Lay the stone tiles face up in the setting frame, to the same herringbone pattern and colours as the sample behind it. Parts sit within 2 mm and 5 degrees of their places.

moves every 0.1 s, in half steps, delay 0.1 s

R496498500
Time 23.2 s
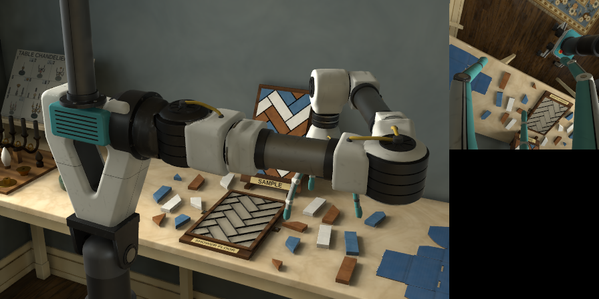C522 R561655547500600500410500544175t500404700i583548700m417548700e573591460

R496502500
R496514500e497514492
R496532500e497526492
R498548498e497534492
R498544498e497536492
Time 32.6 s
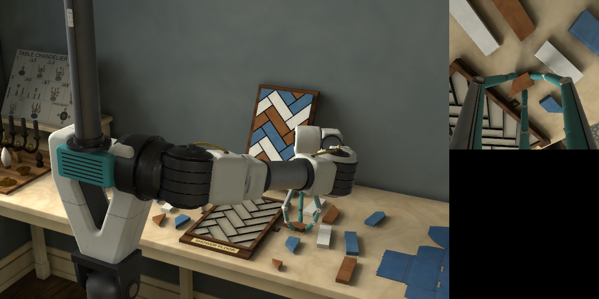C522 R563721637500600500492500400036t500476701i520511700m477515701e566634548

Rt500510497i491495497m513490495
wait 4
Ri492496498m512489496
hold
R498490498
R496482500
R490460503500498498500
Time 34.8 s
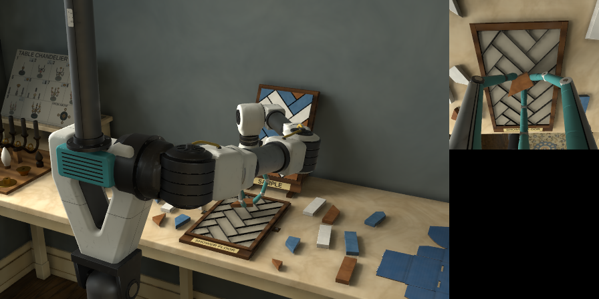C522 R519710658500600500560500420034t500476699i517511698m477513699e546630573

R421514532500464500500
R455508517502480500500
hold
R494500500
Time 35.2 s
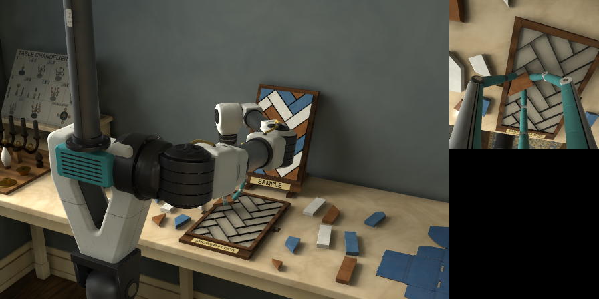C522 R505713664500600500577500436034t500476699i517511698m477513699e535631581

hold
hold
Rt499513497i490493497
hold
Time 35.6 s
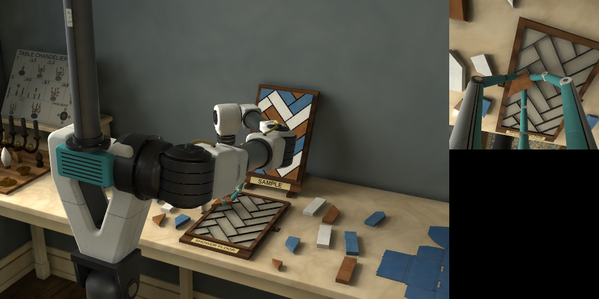C522 R504713665500600501577500437034t500476699i517511698m477513699e535632581

R498498500500498500500
R498504502498496502500t499514496m519486493
R500510504498492502500
R498516504
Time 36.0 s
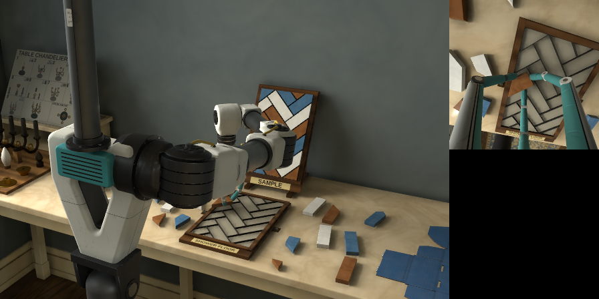C522 R504714665500600500578500437034t500476699i518510698m477513699e535632581

R498516502
R496514500500498500500
R498512500
R498508500
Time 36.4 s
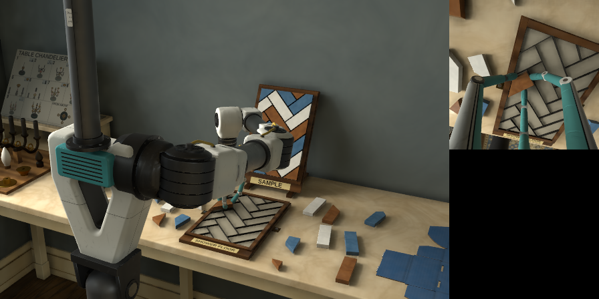C522 R504717665499600499580501440034t500476699i518510698m478513699e533633581

Rt499513496i490494497m518485493
R498500498
hold
hold
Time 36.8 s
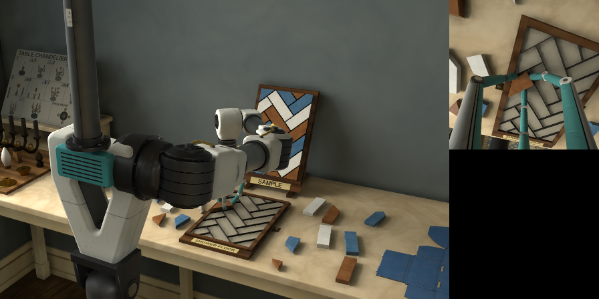C522 R504718665499600499580501440034t500476699i518510698m478513699e533634582

Rt499510498i493496498m513489496
Rt500504499i498499499m504496499
Rt500499500i500501500m499500500
R498498498t500499500i501501500m499501500
Rt500499500i501501500m498501500
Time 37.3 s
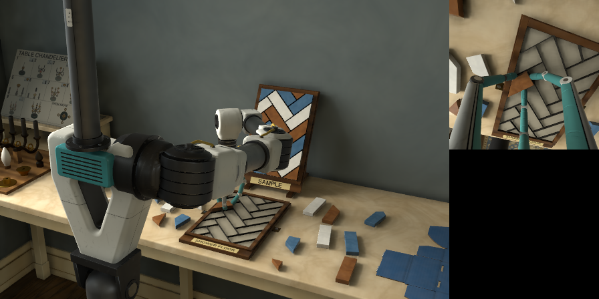C522 R504718665499600499580501440036t500474699i519511699m477513699e533634582

R498494500t500498500i502501500
R496486500t500496500i504502500m497501500
R496476500t500495500
R496462498t500499500i502501500
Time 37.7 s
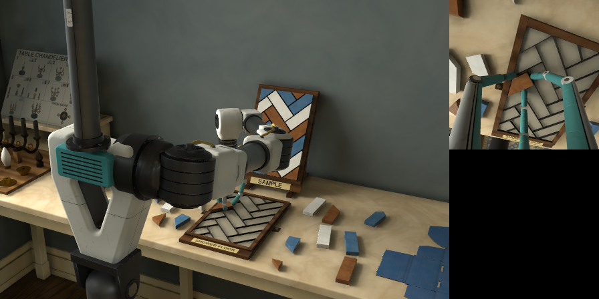C522 R504717665499600499580501440042t500472699i521512699m474515699e533634581

R498452498t500500501i504502500
R498456498500500498500
R496468500t500499500i503502501
R496482500500500498500
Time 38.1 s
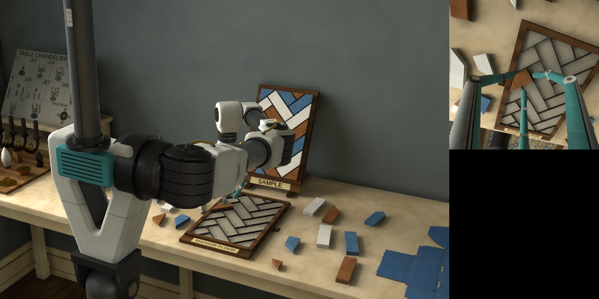C522 R504711665499600500580501440048t500470700i526515699m473515699e534630581

hold
hold
R498498498
hold
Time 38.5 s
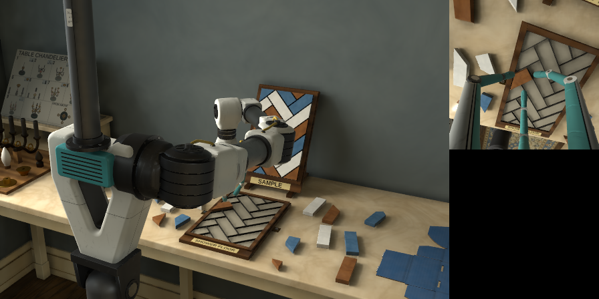C522 R504709666500600500580500440049t500469699i527516700m473515699e534629582

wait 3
R498498498
hold
hold
B501502500
B503509500
B507519500
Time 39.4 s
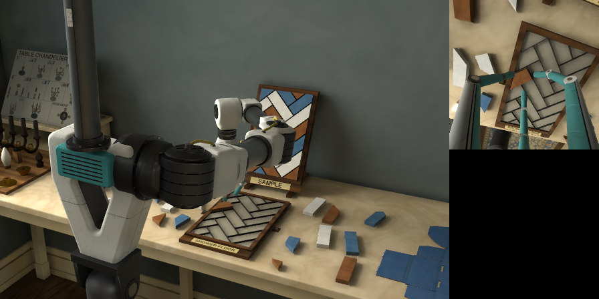C522 R504709666500600500580500440049t500469699i527516700m473515699e534629582

B511529500
B514539500
B517546500
B520552500
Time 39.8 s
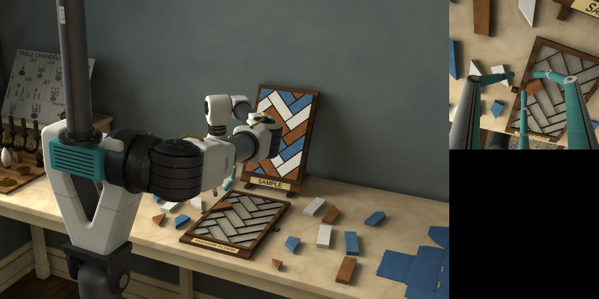C522 R494709676499600500580500440049t500469699i527516700m473515699e524629592

B521556500
B522560500
B523561500
B524562500
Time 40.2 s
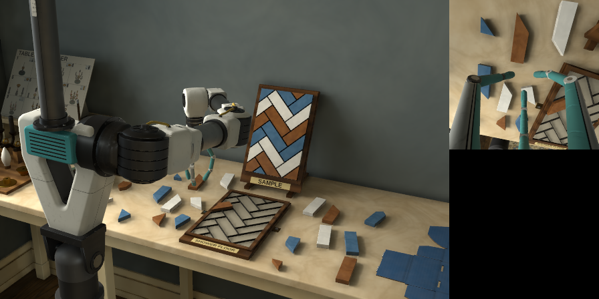C522 R475709697500600500580500440049t500469699i527516700m473515699e506629611

B523560500
B522558500
B520553500
B518547500
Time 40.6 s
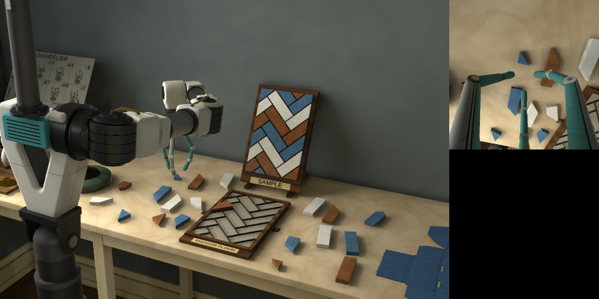C522 R458709715500600500580500440049t500469699i527516700m473515699e488629631

B515540500
B512532500
B508523500
B505513500
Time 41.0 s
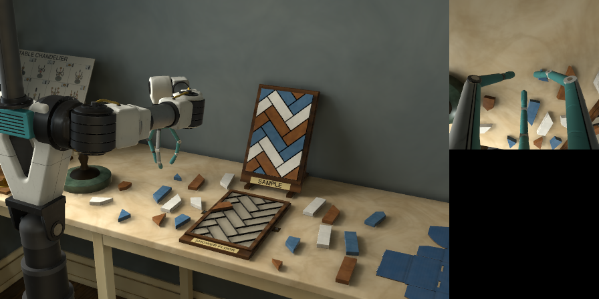C522 R443709730500600499580499440049t500469699i527516700m473515699e475629645

hold
hold
hold
hold
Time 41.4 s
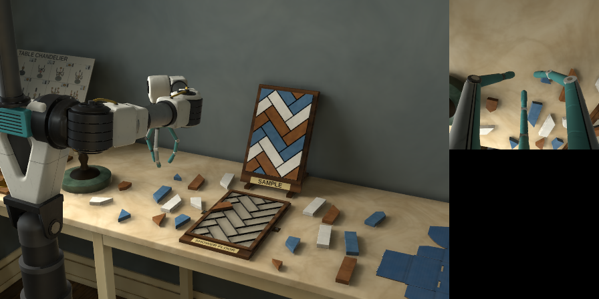C522 R443709731500600500580500440049t500469699i527516700m473515699e473629647

hold
hold
hold
hold
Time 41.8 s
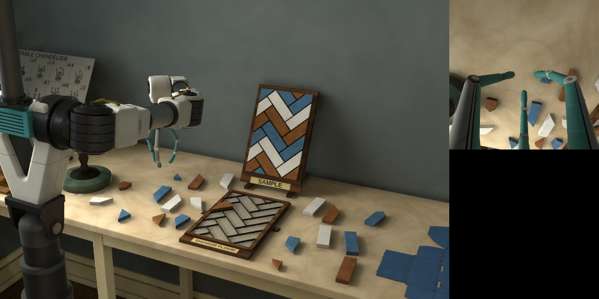C522 R443709731500600500580500440049t500469699i527516700m473515699e473629647

hold
hold
R529514488500498500500t500504500i496497500m504498500
R558530476500496500500
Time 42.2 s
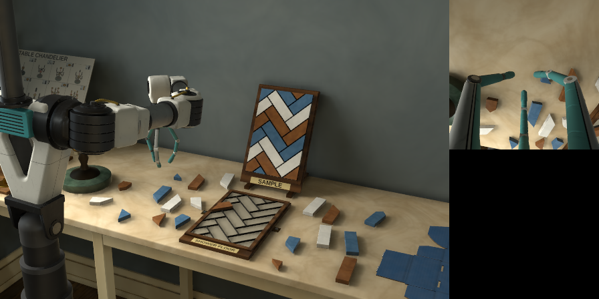C522 R443709732500600500580500440049t500469699i527516700m473515699e472629648

R581546468500494500500t500505500i495497500m504498500
R578548470500494500500t500504500i495497500m504498500
R554536478t500504500m504498500
Ri497498499
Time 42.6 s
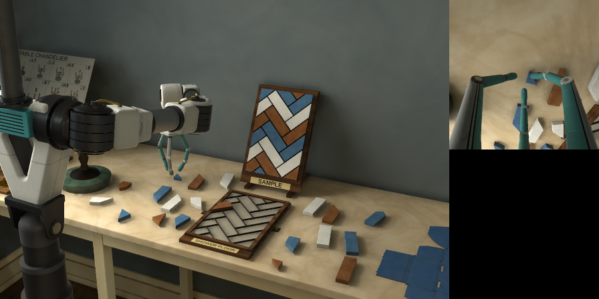C522 R455717727500600500582500442035t500476699i520511700m479512699e479632642

Rt500507498i491495497m508495497
Rt500501500i498499500m502499500
Ri503502501m499501501
hold
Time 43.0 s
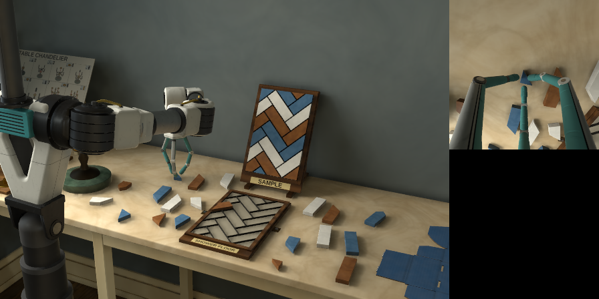C522 R457718726500600500582500443025t500480699i515509699m484510698e481634641

hold
hold
R496498500
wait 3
R498496496
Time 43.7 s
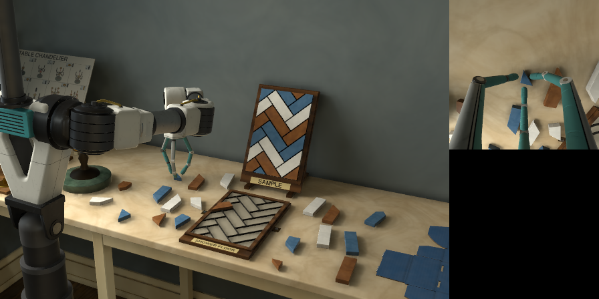C522 R457718726500600500582500443030t500478699i519511699m482511699e481634641

R500496494502498500500
R502496494
R502498494
hold
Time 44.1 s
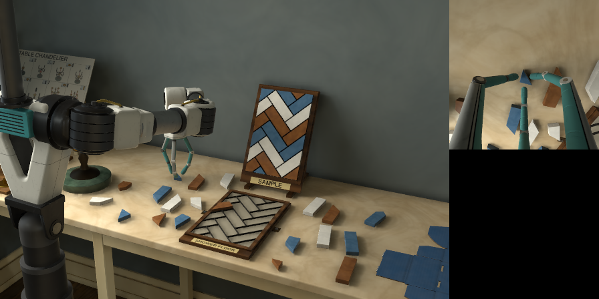C522 R457718726500600500582500443030t500478699i519511699m482511699e482634640

hold
hold
R496510498500500498500t500502500i498499500m502498500
R496522498t500504500i496498500m504497500
R496522498t500504500
